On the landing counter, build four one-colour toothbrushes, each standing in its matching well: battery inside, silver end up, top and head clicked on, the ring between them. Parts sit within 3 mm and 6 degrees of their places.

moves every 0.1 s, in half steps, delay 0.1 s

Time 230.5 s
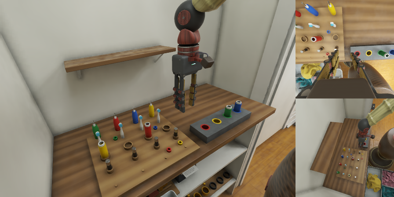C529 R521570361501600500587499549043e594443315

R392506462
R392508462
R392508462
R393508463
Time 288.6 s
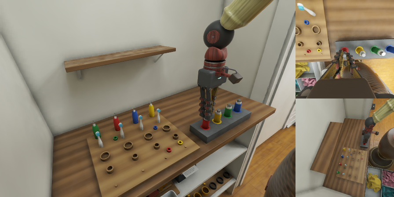C529 R551583365500600500587500549011e607443313

hold
R502498499500500500520
hold
R502496499
hold
R503496501
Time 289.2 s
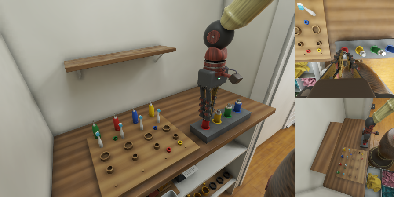C529 R550583365500600500587500549024e607443313

hold
hold
hold
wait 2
R498472501
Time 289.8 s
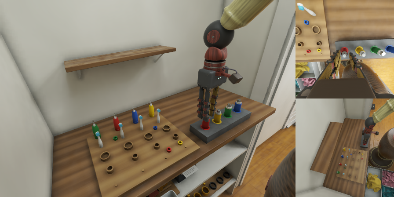C529 R550583365500600500587500549032e607443313

R494450501
R478438506501498502500
R466448508
R445458516501500502500
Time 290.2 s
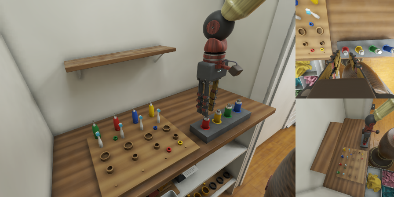C529 R546572366500600501587500549032e610441310

R429472519504502503512
R411484523506500504500
R399494525509500505500
R389498528511500508500
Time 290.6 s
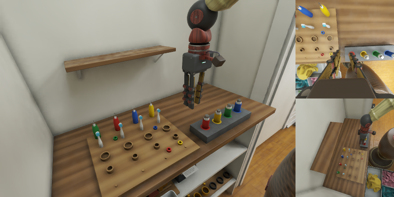C529 R529569371498600504587499549032e600443315

R384500528513500509500
R384500528513500509500
R384500528513500509500
R383500530512500510500
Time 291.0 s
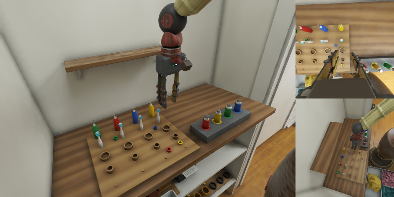C529 R508570375495599512587499549044e587448320

R385502529509500509500
R398504528508500507500
R415508522
R446512513
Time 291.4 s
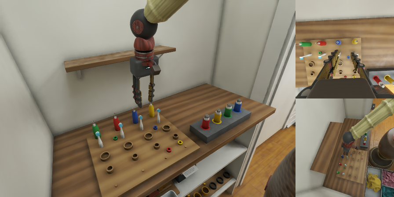C529 R485571381491598517587499549044e573456324

R472516507
R493510504
R501502502
hold
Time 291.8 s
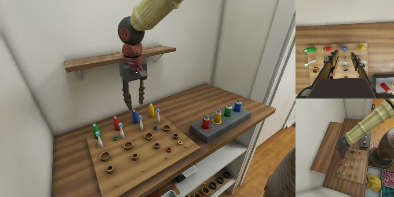C529 R479574382490598518587500549044e569459326

hold
hold
R500516504
R498538510
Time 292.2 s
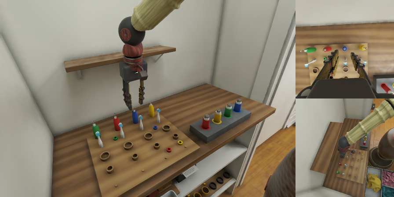C529 R479574383490598518587500549044e569459326

R498562514
R496574515
R495576513
R496568511
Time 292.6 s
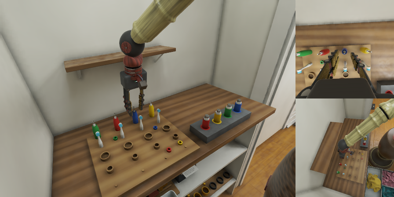C529 R478590386490598517587500549044e563466330

R497548508
R501532506
R502514504
hold
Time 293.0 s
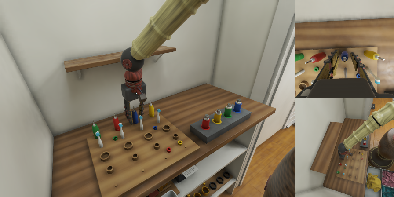C529 R477598387490598518587500549044e560470332

hold
R504496498501500502460
R502496499501500502460
R502496499500500500460
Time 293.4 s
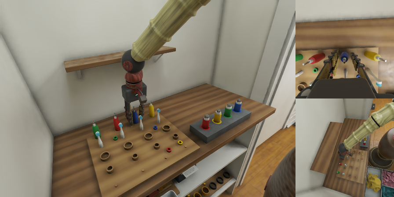C529 R477598387489598518587500549044e560470332

hold
R503498501500500500462
R504496500
hold
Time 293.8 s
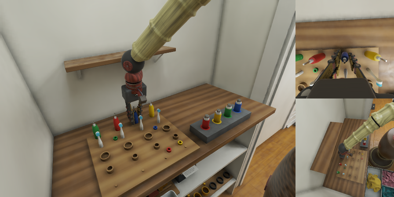C529 R477598387490598518587500549025e560470332

hold
hold
hold
hold
